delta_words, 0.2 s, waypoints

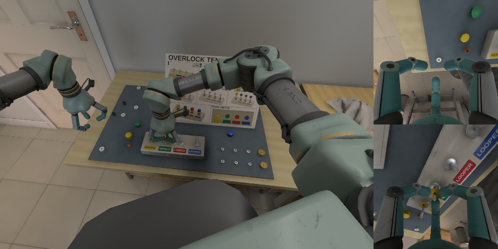R -83 590 394, 0 100 0, -11 0 -99, 19, tips 0 -19 133, 15 8 133, -15 8 133. L -360 518 421, 0 100 0, 95 0 32, 36, tips 0 26 133, 23 -13 133, -23 -13 133. Base. Head -18 51. Camera 658, 0 79 62, 100 0 0

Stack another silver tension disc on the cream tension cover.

R down 18 close 3t500500499i500500500m500500499 L right 0 tipaway 0t500500500i500500500m500500500
